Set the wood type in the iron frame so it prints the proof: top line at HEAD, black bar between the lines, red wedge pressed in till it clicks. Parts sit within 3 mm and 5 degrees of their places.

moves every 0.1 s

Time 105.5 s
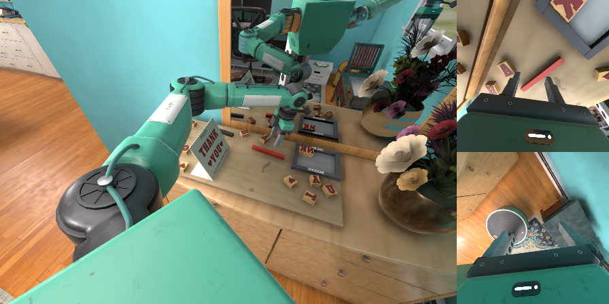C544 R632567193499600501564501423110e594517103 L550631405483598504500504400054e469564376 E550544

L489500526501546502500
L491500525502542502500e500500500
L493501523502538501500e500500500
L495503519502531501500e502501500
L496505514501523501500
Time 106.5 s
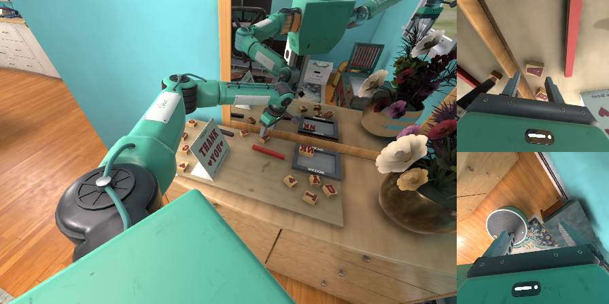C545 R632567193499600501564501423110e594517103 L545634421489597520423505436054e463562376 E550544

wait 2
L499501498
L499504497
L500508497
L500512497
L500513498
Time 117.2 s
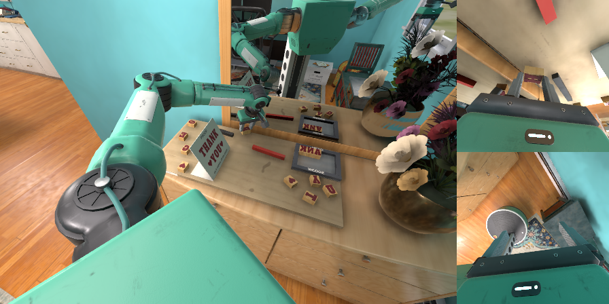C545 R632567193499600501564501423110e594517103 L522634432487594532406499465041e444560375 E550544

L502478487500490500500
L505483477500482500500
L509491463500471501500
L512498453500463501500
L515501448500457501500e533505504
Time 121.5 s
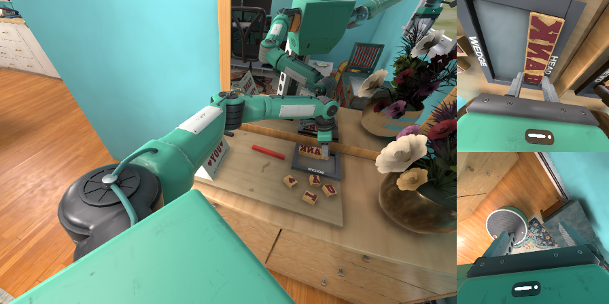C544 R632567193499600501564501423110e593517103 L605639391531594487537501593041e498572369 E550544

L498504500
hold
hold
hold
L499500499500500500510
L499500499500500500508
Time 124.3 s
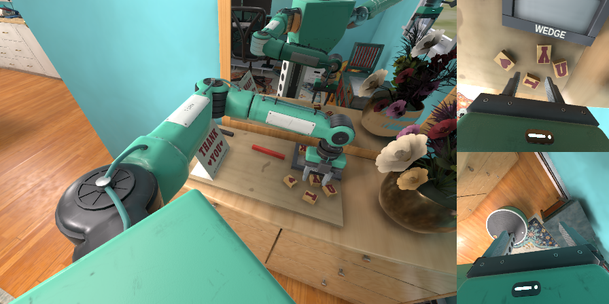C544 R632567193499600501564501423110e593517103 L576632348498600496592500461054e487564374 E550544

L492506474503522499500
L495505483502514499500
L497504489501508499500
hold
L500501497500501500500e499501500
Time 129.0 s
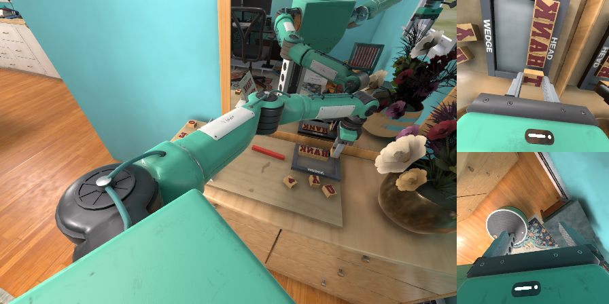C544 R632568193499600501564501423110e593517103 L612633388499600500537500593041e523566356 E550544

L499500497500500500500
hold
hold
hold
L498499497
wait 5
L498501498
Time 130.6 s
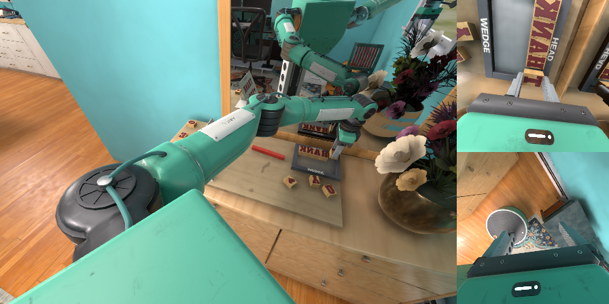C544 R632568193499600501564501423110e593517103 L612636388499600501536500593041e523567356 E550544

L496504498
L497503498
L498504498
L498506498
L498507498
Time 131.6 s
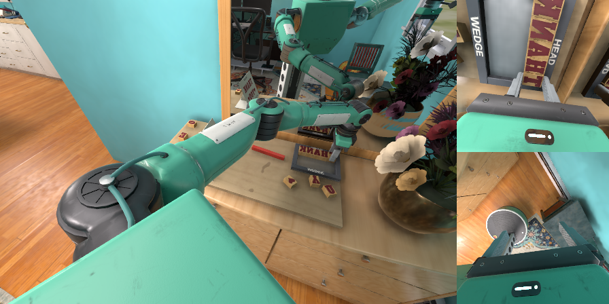C544 R632568193499600501564501423110e593517103 L611641389499600501536499593041e523570356 E550544

hold
L498500499500500500510
L498500499500500500508
hold
hold
hold
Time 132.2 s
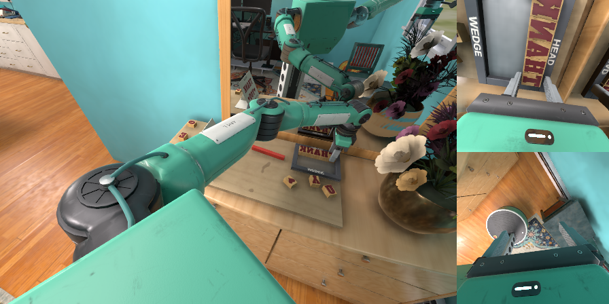C544 R632568193499600501564501423110e593517103 L611641389499600501536500593049e523570355 E550544

hold
L498495497
L498490498
L497484498
L494481498501502500481
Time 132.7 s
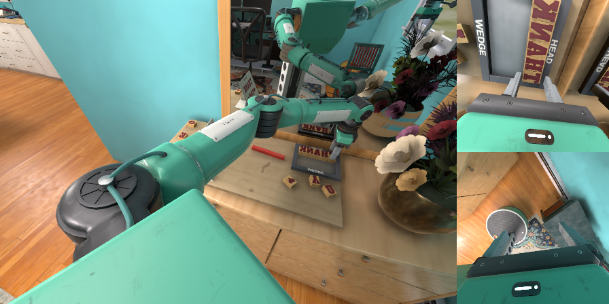C544 R632568193499600501564501423110e593517103 L611637389499600501537499593048e522568356 E550544

L486483499500509500500
L474487502500518500500e479497514
L458494505500528500500e463497523
L446498507500537500500
L439500508499542500500
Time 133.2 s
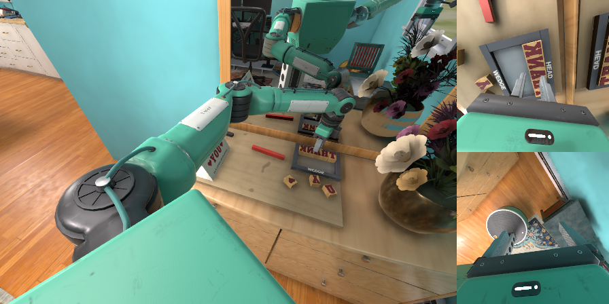C545 R632567193499600501564501423110e593517103 L592632392500600502575499566030e503564368 E550544

L437500509499544500500
L437500511499545501500e446500514
L437500513500546501500
L438500515500546501500
L438501517499546501500
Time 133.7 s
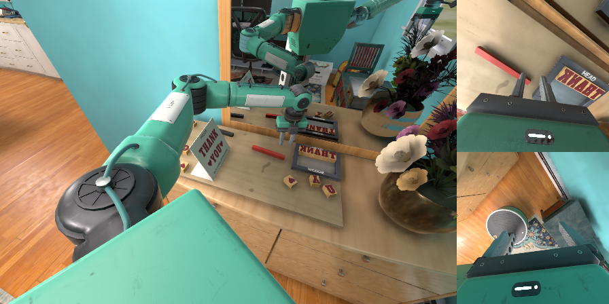C544 R632567193499600501564501423110e594517103 L559632400500600501600500490030e471562376 E550544

L439500519499546500500
L440500521500545500500e459499499
L442500523500545500500e464498497
L443499526500545501500e467500495
L444500528500546500500e472500495
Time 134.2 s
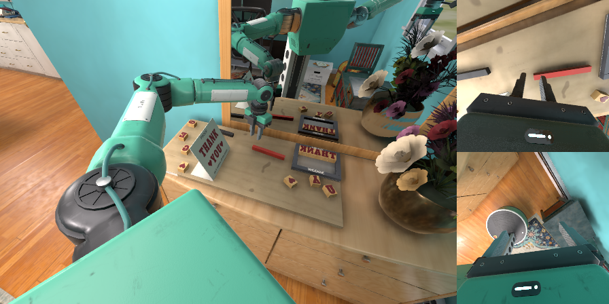C544 R632567193499600501564501423110e594517103 L528632414500600500560500420030e444561375 E550544

L445500530501546500500
L446499532501545500500
L446500533501545501500
L450501532501542500500
L456502529501538500500
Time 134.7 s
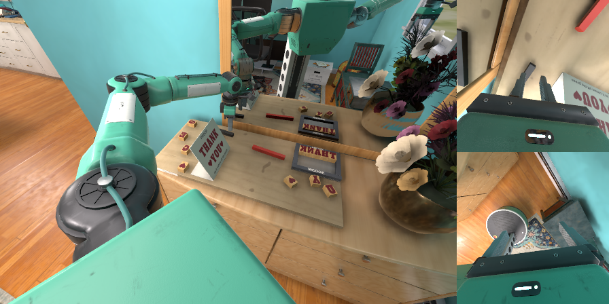C545 R632567193499600501564501423110e594517103 L501632431500600500485500401030e429560370 E550544

L465503522501530500500
L475504516500523500500
L484504510500515501500
L491504505501509501500
L496502501501504500500
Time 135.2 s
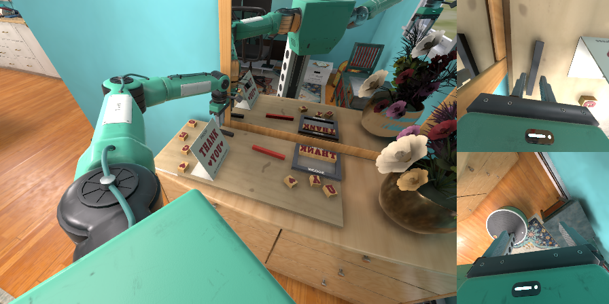C545 R632567193499600501564501423110e594517103 L491634438499600500455500411030e426560369 E550544

hold
hold
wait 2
L499502498
L499505497
L499511497e514504505
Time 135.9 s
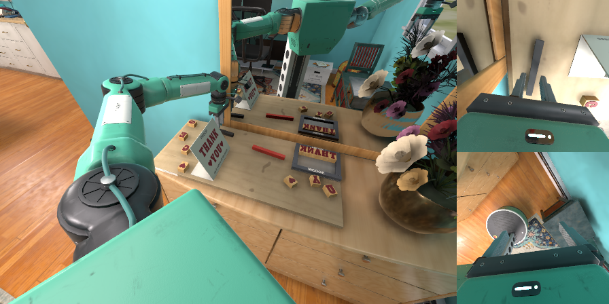C545 R632567193499600501564501423110e594517103 L490635438499600500455500411030e425561369 E550544

L499516498500501500500
L499517499
L499517498
L500511498
L500505498
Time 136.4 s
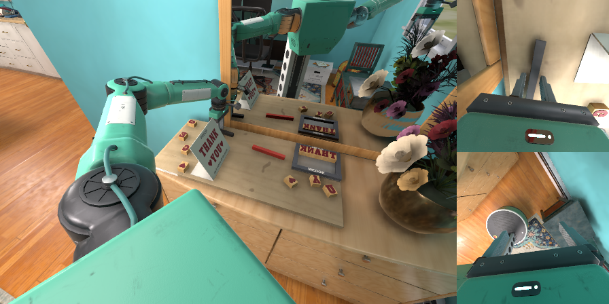C545 R632567193499600501564501423110e594517103 L490643438499600500454500411030e427562369 E550544

L500502498
hold
hold
L500499498500500500479
hold
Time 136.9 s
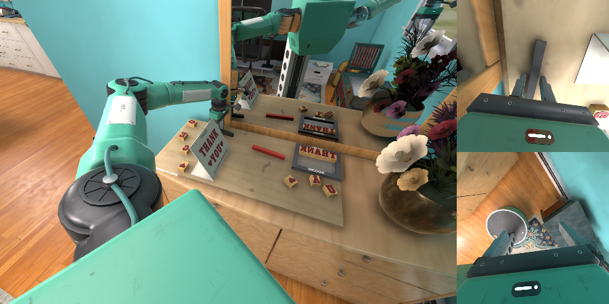C545 R632567193499600501564501423110e594517103 L490644438499600500454500411027e427562370 E550544

hold
hold
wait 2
L500492498
L500484497
L500475497
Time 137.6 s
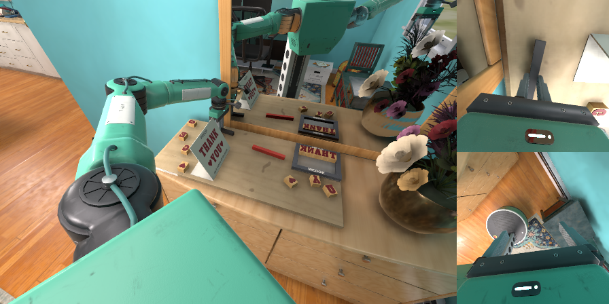C545 R632567193499600501564501423110e594517103 L491641438499600500454500411017e426561369 E550544

L502471495
L511473489500499500500
L522481480
L537490470499499500500e521501508
L548496463499499501500e528502510
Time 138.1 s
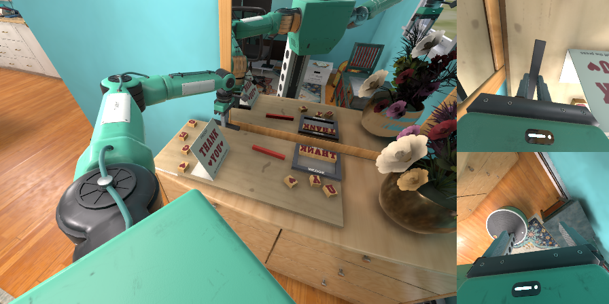C545 R632567193499600501564501423110e594517103 L500630431499600500455500411017e427559369 E550544

L555499460499498501500e537503513
L559500460e542506513
L561500462499498500500e546507512
L563500464e551506511
L564500467499498500500e558505510
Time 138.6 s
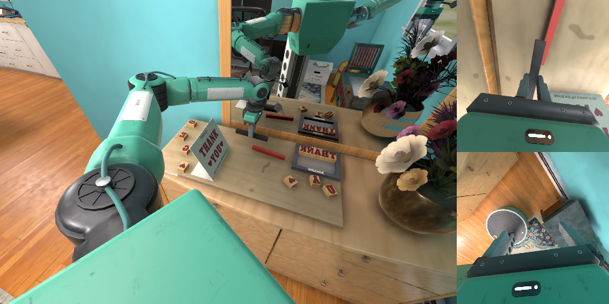C545 R632567193499600501564501423110e594517103 L530630412498600499458499409017e444560375 E550544

L566499469
L566499470500498500500
L566499471500498500500
L564500472500498500500
L564500471e567506491
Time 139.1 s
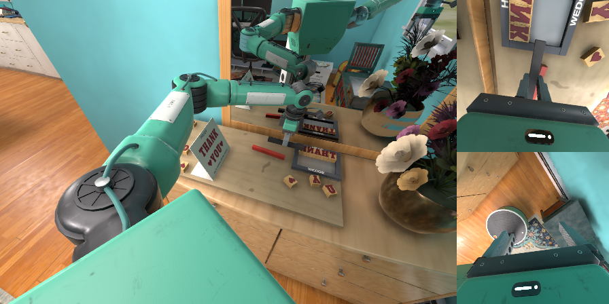C545 R632567193499600501564501423110e594517103 L565629396498600498461497408017e474562376 E550544

L560501472500498499500e564505488
L553502475500498499500e557508485
L541506479e548512485
L529510484500499500500e537511486
L518510489
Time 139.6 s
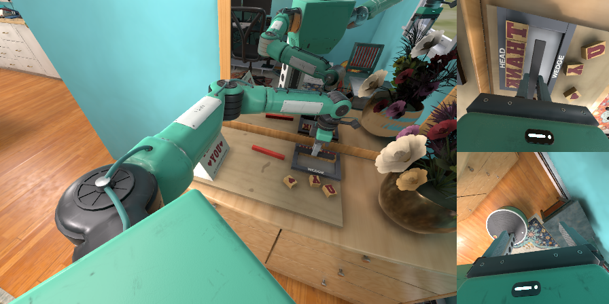C544 R632567193499600501564501423110e593517103 L590633385498600497464497407017e498564370 E550544

L511507493
L504504496
L501501497
hold
hold
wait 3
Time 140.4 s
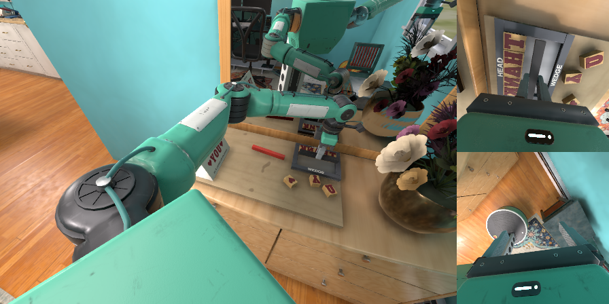C544 R632567193499600501564501423110e593517103 L593634383498600497464497407017e501565369 E550544

L500501498
L501502499
L501504499
L501506499500501500500
L500509499
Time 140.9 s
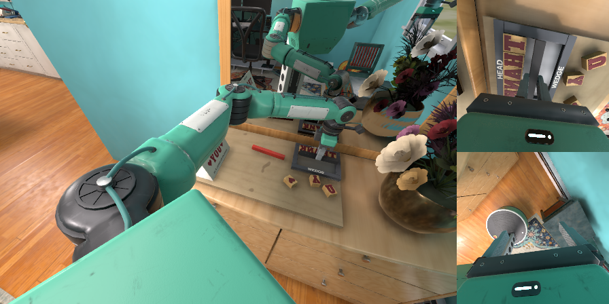C544 R632567193499600501564501423110e593517103 L594637384498600497463497407017e502566368 E550544

L500509498500500500500
L499509498
L499508498
L499507498
L500508498
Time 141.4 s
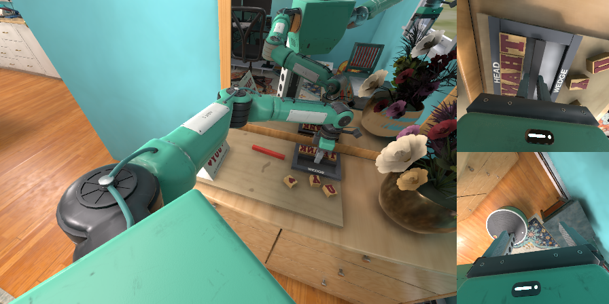C544 R632567193499600501564501423110e593517103 L594641383498600497463497407017e503568368 E550544

L500505498
L500503498
hold
hold
hold
L500501498500500500510
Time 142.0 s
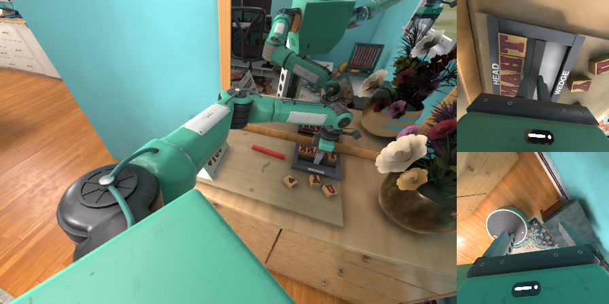C544 R632567193499600501564501423110e593517103 L594642384498600497464497407017e503569367 E550544

L500500498500500500506
hold
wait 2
L499500498
hold
hold
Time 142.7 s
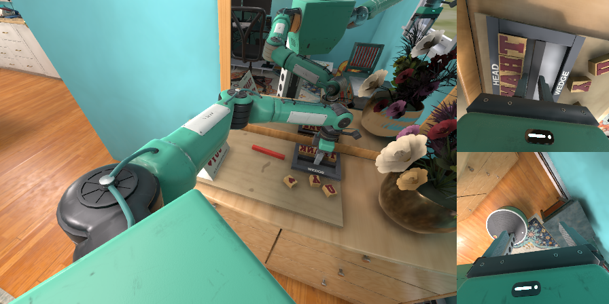C544 R632567193499600501564501423110e593517103 L594643384498600497464497407023e503569367 E550544

L499495498
L499490498
L499487496
L497489493501500499490
L495493488
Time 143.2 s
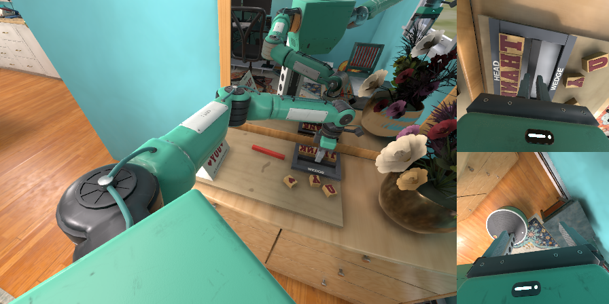C544 R632567193499600501564501423110e593517103 L593638382499600498463498407013e502567368 E550544

L493498484502500499500
L494503483e499503500
L495507486501500500500
L498510492
L499512497
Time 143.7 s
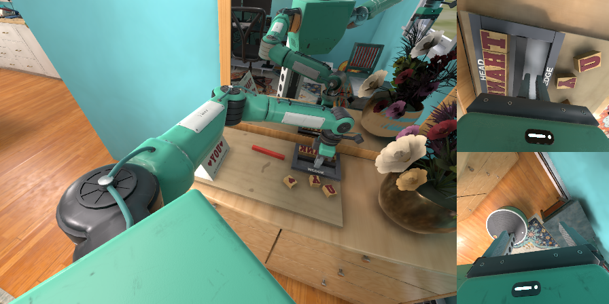C544 R632567193499600501564501423110e593517103 L591641376499600500463500407013e499567370 E550544

L501508502
L502503505
L503500507
L503500509
L503500507
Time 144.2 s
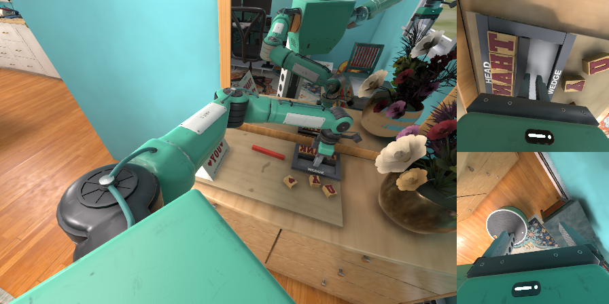C544 R632567193499600501564501423110e593517103 L593643380499600500463499407013e500569369 E550544

L502500504
hold
L499500499
L499500498
L499500497
hold
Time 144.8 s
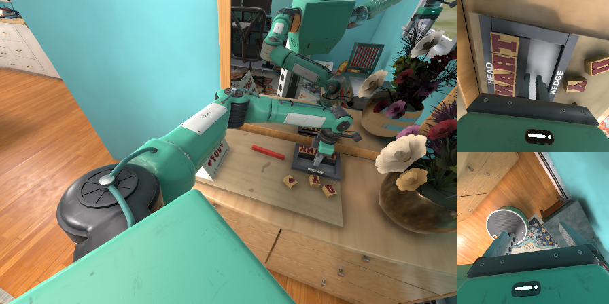C544 R632567193499600501564501423110e593517103 L593643381499600500463499407013e501569368 E550544

hold
hold
L499492498
L499483498
L498471498
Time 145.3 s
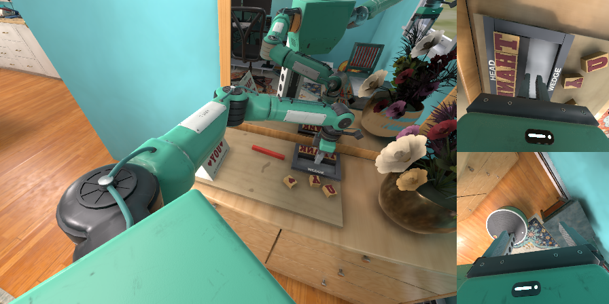C545 R632567193499600501564501423110e593517103 L593638381499600500463500407013e500567369 E550544

L496461498500497500540e500484502
L486451498501491501540
L473446497501483502540
L456444496500472503500
L442446496500463504500
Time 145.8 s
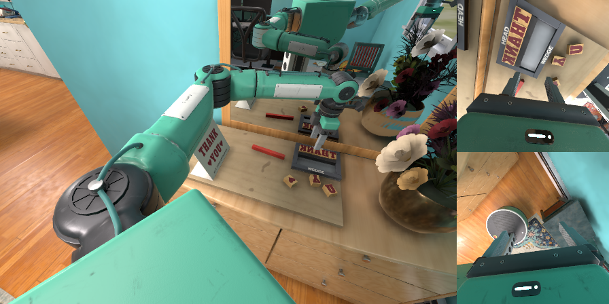C544 R632567193499600501564501423110e593517103 L579611380497600501494500400054e489554373 E550544

L434450496499458504500e448483510
L431456496499456504500e445486507
L431469496498456505500e443492503
L431481496497455505500e441498499
L431490496496454504500
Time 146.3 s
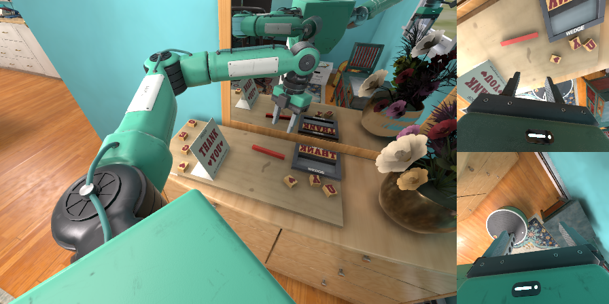C544 R632567193499600501564501423110e594517103 L543593379493600494568501426054e457547376 E550544

L430496496496454503500
L430500495496455503500
L430501495495455503500
L431501496495455502500
L431501496495455501500
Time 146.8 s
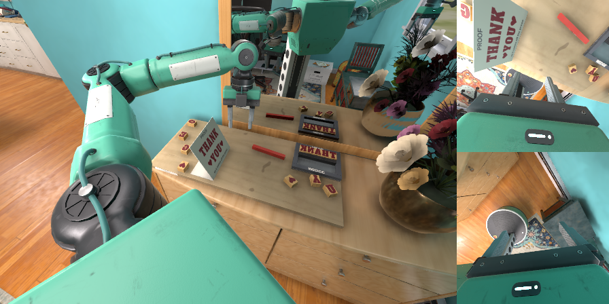C545 R632567193499600501564501423110e594517103 L507593378500599483600500500054e420552367 E550544

L430501496496455500500
L431500496496455500500
L432500496496455499500
L434500496496457498500
L441500497497462498500e459512449
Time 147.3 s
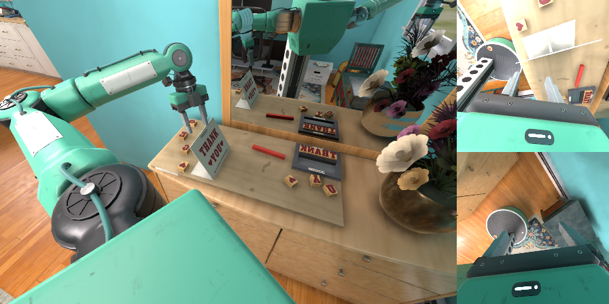C544 R632567193499600501564501423110e594517103 L472593378517597483570500572054e386558340 E550544

L448502497498466498500e471512456
L461510498499474499500e480508466
L472520498499482499500e487502476
L484537498499489499500e493501486
L491550499500494500500e497500494
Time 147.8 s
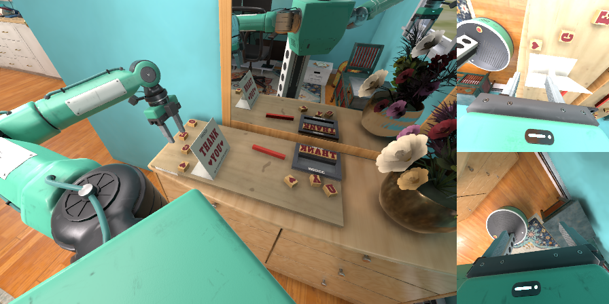C544 R633567193499600501564501423110e595517104 L455605377525596489538501592054e373563318 E550544

L496558499e501498502
L498559498501499500500e503497507
L500549498e505498511
L500538498e506501513
L500524499e508499516
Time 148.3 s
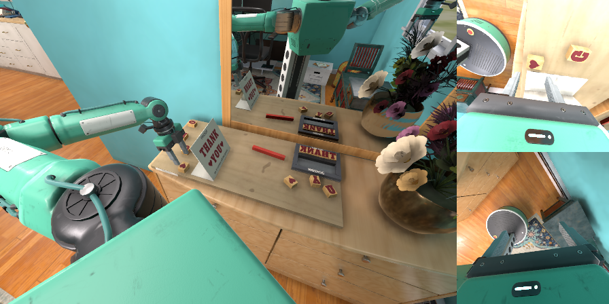C544 R633568193499600501564501423110e595518103 L455631377525596490537500593054e372564317 E550544

L500515498500500500500e506498514
L500506498
hold
L500500499
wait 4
L499501499
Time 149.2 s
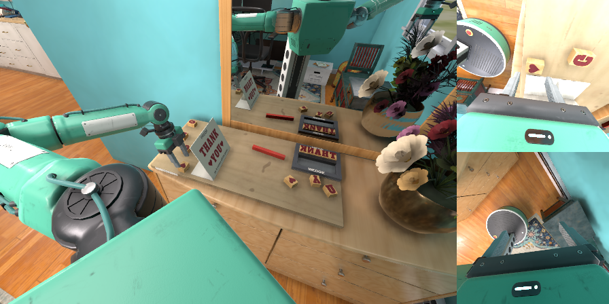C544 R633567193499600501564501423110e595517104 L455633377525596490537500593054e372563317 E550544

L498503500
L498508501
L498512500
L499513499
L499512498
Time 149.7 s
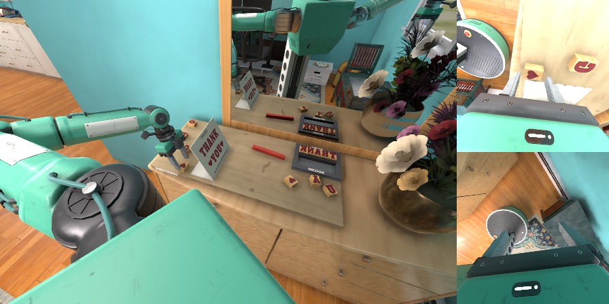C544 R633567193499600501564501423110e595517104 L454638378525596490538500593054e373562318 E550544

L500508499
L500504499
hold
L499501498
L499500498500500500479
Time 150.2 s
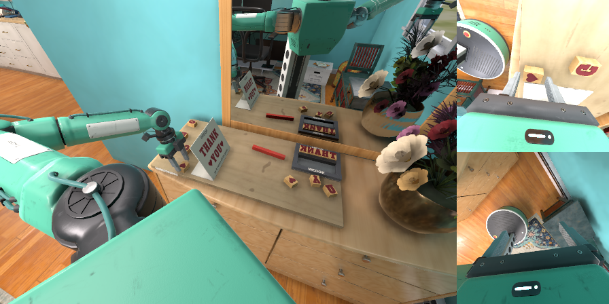C544 R633567193499600501564501423110e595517104 L454640378525596490538500593054e373562319 E550544

hold
hold
hold
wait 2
L500493498500500500490
L500484498e504504507
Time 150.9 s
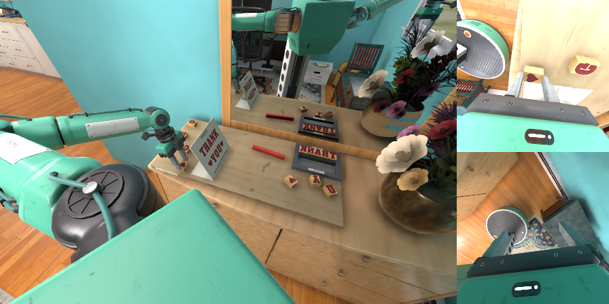C544 R633567193499600501564501423110e595517103 L454638378525596490538500593041e373562319 E550544

L500472498e502503504
L500461499e502502504
L500452498e503500506
L501447499500501500500e503499508
L506444499500504500500e507500516
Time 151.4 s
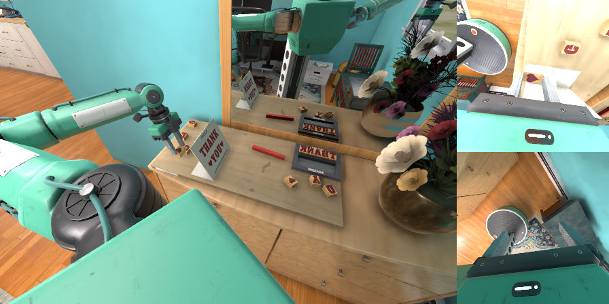C544 R633568193499600501564501423110e595518104 L454615378524596490538500592041e372564316 E550544

L513445499500509500500e512497527
L526450500500519500500e522494544
L540456501499529500500e531491558
L554466502499538500500e545485570
L561479502500543500500e554484571
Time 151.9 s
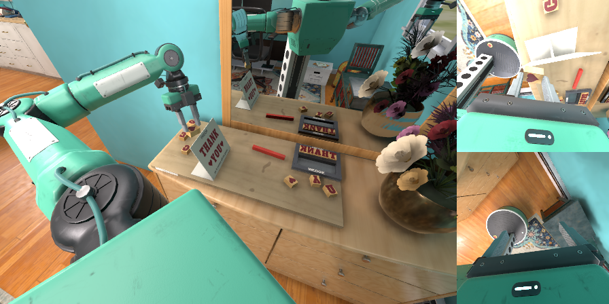C544 R633567193499600501564501423110e595517104 L473593379517596479576501565041e383561336 E550544

L564489502500545499500
L564497501500546499500
L565500501500547500500
L564500502500546500500
L564500502500545499500
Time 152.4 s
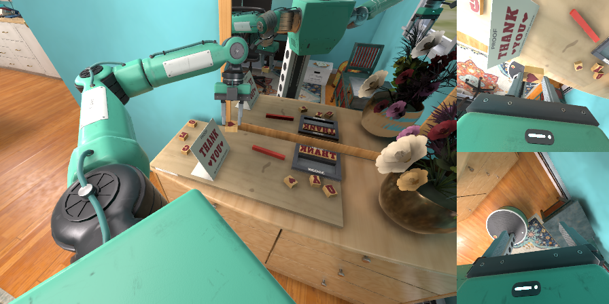C545 R632567193499600501564501423110e594517103 L507591381495596472599501486041e416552365 E550544

L563500502500545499500e581490532
L564500502501546499500e583491525
L564501502501546499500e581493517
L563509502501546499500e579497510
L564520502500546499500e577493503
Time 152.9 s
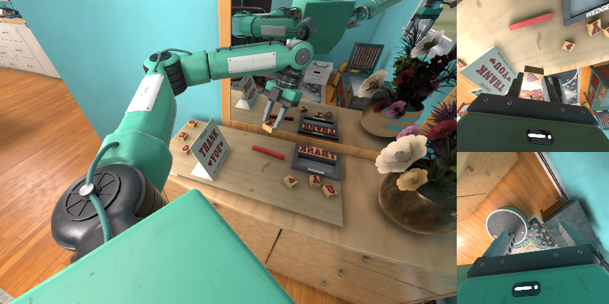C544 R632567193499600501564501423110e594517103 L541594383476596484555500416041e457547376 E550544

L563537502500545499500e576501498
L562551503501545499500e573515494
L558561503501543499500e566524490
L551560503501538498500
L541551502501530498500
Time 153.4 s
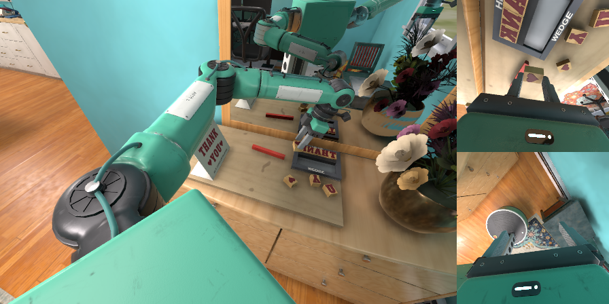C545 R632567193499600501564501423110e593517103 L571620384471596505482499402041e491551373 E550544

L530538501501522499500
L518526501500514499500
L510516501500508499500
L504508500500504499500
hold
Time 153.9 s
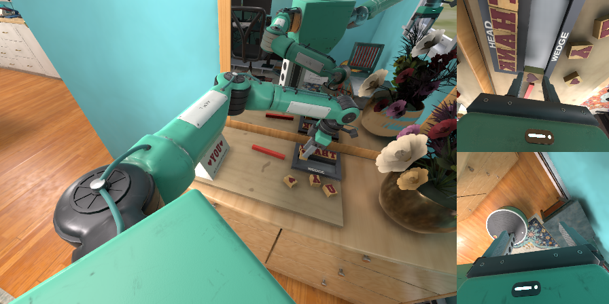C545 R632567193499600501564501423110e593517103 L579630385473596510463499407041e501558369 E550544

hold
hold
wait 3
L500500499500500499500
L500501499
L499504499500500499500
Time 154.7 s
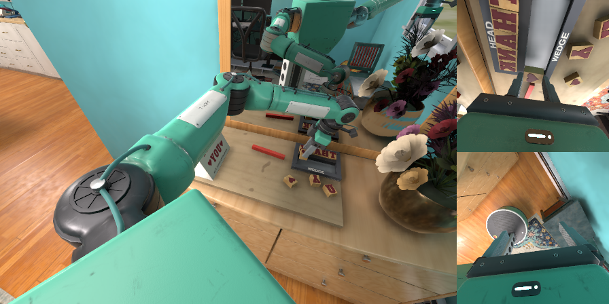C544 R632567193499600501564501423110e593517103 L579631385474596510463500407041e500558369 E550544

L499508499500500499500
L499511499
L499513499
L499512499e508509496
L499510500
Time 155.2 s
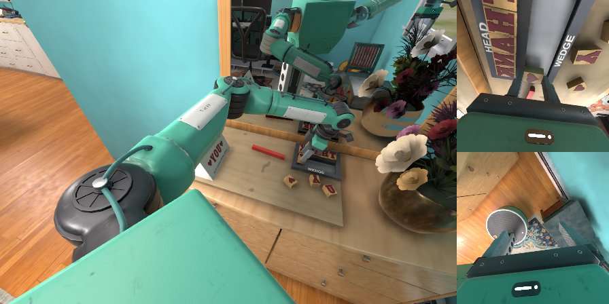C545 R632567193499600501564501423110e593518103 L579637385475596509463500407041e500561369 E550544

L499506501
L499504500
hold
L500501500
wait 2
L499500500501500499510
